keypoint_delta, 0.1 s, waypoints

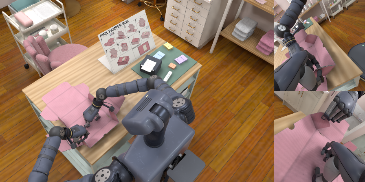R -228 1395 759, -2 100 0, -69 -1 -73, 26, tips 17 18 106, 16 76 107, 6 43 74, -10 40 67, -21 39 60. L -260 1326 613, 7 100 -6, -68 0 -73, 0, tips 18 -37 106, 19 -51 107, 6 -45 63, -10 -42 56, -22 -42 51. Base. Camera 2233, 2 81 59, 100 -3 0

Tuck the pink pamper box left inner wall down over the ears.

R501520502500499498507500504t500502501i499501503m500500500r500500501l501499500 L475502525503500497502500497t502486491i503511493m500500501r500500500l501501501 B500500500
